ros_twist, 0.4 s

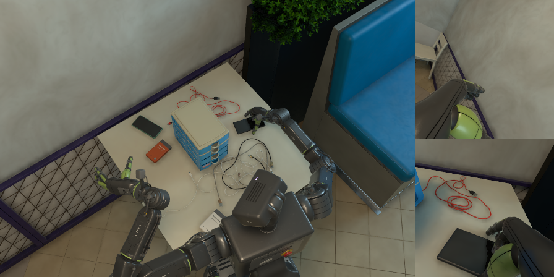R 619 -242 14, 5 43 -90, 100 -7 2, 63, tips 16 -7 124, 15 99 125, 7 43 74, -10 40 66, -21 39 60. L 372 417 515, 95 -5 -31, -4 -100 4, 96, tips 15 12 123, 21 -106 124, 4 -106 125, -13 -107 122, -28 -104 102. Base. Camera -368 342 1812, 47 -17 -86, -38 -93 -2

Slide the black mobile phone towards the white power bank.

right_twist: {linear: {x: -0.001, y: 0.000, z: 0.001}, angular: {x: 0.00, y: 0.00, z: 0.00}}
right_gripper: {position: 0.042}
right_thumb: {thumb_x: 0.000, thumb_y: 0.033, thumb_z: 0.001}
right_index: {index_x: 0.000, index_y: -0.038, index_z: 0.001}
right_middle: {middle_x: 0.000, middle_y: 0.000, middle_z: 0.000}
right_ring: {ring_x: 0.000, ring_y: 0.000, ring_z: 0.000}
right_little: {little_x: 0.000, little_y: 0.000, little_z: 0.000}
left_twist: {linear: {x: -0.001, y: 0.000, z: 0.000}, angular: {x: 0.00, y: 0.00, z: 0.00}}
left_gripper: {position: 0.096}
left_thumb: {thumb_x: 0.000, thumb_y: 0.000, thumb_z: 0.000}
left_index: {index_x: 0.000, index_y: 0.000, index_z: 0.000}
left_middle: {middle_x: 0.000, middle_y: 0.000, middle_z: 0.000}
left_ring: {ring_x: 0.000, ring_y: 0.000, ring_z: 0.000}
left_little: {little_x: 0.000, little_y: 0.000, little_z: 0.000}
cmd_vel: {linear: {x: 0.000, y: 0.000}, angular: {z: 0.000}}
